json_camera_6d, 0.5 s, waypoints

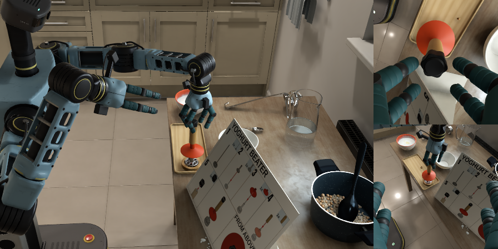R -135 -65 1062, 44 9 89, 87 21 -45, 112, tips 19 -66 131, 19 66 131, -19 66 131, -19 -66 131. L 34 -1 1445, -5 81 58, 85 -27 45, 38, tips 19 27 131, 19 -27 131, -19 -27 131, -19 26 131. Base. Camera 1778, 3 -82 -58
{"right": {"position": [-0.135, -0.065, 1.062], "rotation": [0.230, -0.973, -0.022, 0.866, 0.215, -0.451], "gripper": 0.112, "thumb": [0.019, -0.066, 0.131], "index": [0.019, 0.066, 0.131], "middle": [-0.019, 0.066, 0.131], "ring": [-0.019, -0.066, 0.131]}, "left": {"position": [0.034, -0.001, 1.445], "rotation": [-0.519, -0.516, 0.682, 0.854, -0.270, 0.446], "gripper": 0.038, "thumb": [0.019, 0.027, 0.131], "index": [0.019, -0.027, 0.131], "middle": [-0.019, -0.027, 0.131], "ring": [-0.019, 0.026, 0.131]}, "base": [0.000, 0.000, 0.000]}

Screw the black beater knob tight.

{"right": {"position": [-0.135, -0.065, 1.062], "rotation": [0.230, -0.973, -0.021, 0.866, 0.214, -0.451], "gripper": 0.112, "thumb": [0.019, -0.066, 0.131], "index": [0.019, 0.066, 0.131], "middle": [-0.019, 0.066, 0.131], "ring": [-0.019, -0.066, 0.131]}, "left": {"position": [0.041, -0.013, 1.463], "rotation": [-0.951, 0.145, -0.271, -0.305, -0.556, 0.773], "gripper": 0.037, "thumb": [0.019, 0.026, 0.131], "index": [0.019, -0.027, 0.131], "middle": [-0.019, -0.026, 0.131], "ring": [-0.019, 0.026, 0.131]}, "base": [0.000, 0.000, 0.000]}
